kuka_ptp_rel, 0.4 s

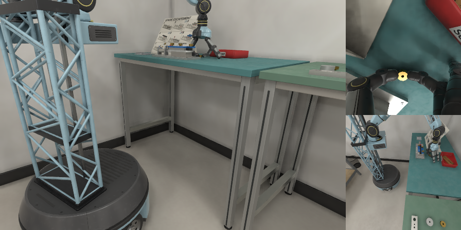R joints -4 50 -41 98 42 48 21, 695 -287 857, 1 0 -100, 22 -98 1, 18, tips 0 -23 157, 30 115 165, 0 18 159, -30 116 164. Torso joints 480. Base. Camera -510 -825 951, 80 49 -35, 53 -85 1

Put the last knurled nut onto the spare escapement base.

PTP_REL {A1 -2.48, A2 -4.34, A3 -3.71, A4 -0.12, A5 -3.16, A6 4.56, A7 1.56}
GRIP(2.8)
SET_index({index_x 0.0, index_y -8.3, index_z 5.1})
SET_ring({ring_x 0.0, ring_y -8.6, ring_z 5.5})
